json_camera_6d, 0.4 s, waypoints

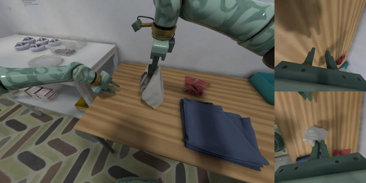R 71 -110 387, -4 52 85, 18 -84 52, 7. L -132 -18 552, 53 29 79, 60 -79 -11, 34. Base. Head 0 47. Camera 1252, 0 -68 -73
{"right": {"position": [0.071, -0.110, 0.387], "rotation": [-0.983, -0.172, 0.063, 0.179, -0.836, 0.518], "gripper": 0.007}, "left": {"position": [-0.132, -0.018, 0.552], "rotation": [-0.599, -0.532, 0.599, 0.599, -0.794, -0.107], "gripper": 0.034}, "base": [0.000, 0.000, 0.000], "head": [0.001, 0.819]}

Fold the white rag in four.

{"right": {"position": [0.102, -0.120, 0.379], "rotation": [-0.884, -0.409, 0.225, 0.467, -0.758, 0.456], "gripper": 0.006}, "left": {"position": [-0.132, -0.018, 0.552], "rotation": [-0.598, -0.533, 0.599, 0.599, -0.793, -0.107], "gripper": 0.034}, "base": [0.000, 0.000, 0.000], "head": [0.001, 0.819]}
